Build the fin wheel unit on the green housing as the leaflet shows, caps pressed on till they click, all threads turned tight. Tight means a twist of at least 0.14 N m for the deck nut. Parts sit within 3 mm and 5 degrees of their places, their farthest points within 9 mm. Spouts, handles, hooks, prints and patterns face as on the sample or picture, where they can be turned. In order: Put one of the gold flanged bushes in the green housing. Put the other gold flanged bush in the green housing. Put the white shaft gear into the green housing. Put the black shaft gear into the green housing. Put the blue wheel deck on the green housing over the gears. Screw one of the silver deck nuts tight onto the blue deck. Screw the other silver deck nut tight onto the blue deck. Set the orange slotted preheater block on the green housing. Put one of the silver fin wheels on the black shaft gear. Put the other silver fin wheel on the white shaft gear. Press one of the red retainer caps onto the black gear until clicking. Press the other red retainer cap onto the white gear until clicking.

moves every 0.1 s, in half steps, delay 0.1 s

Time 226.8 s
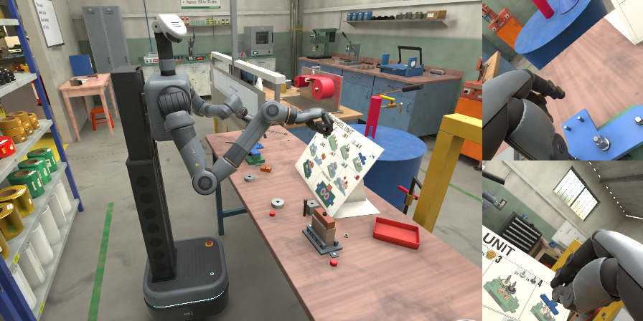C527 R573594487564576498576436498000t516541623i524552625m506550624r487541561e461635470 L512641595502600501405502468070t516512622i529396624m506455580r487460567e432617655

hold
L498490500498500496500t500495502i500506501
L498476502499500488500t500490502i499511501
L502458504499500478500t500489501i499510500e482498507
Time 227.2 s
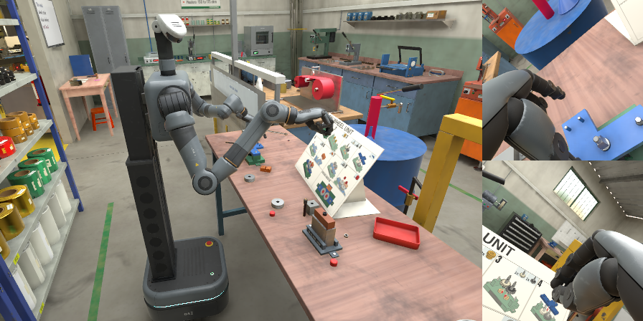C527 R573594487564576498576436498000t516541623i524552625m506550624r487541561e461635470 L512640595503600501405503468068t517512622i529398625m506456575r487460567e432616655

L508442507498502468500t499489500i499507499e447558456
L515438515498502464500t500490495i500507493e418602406
L522442530501498462500t500488488i499511487e423586401
L529446540505498462500t500488485i499511485e442542442
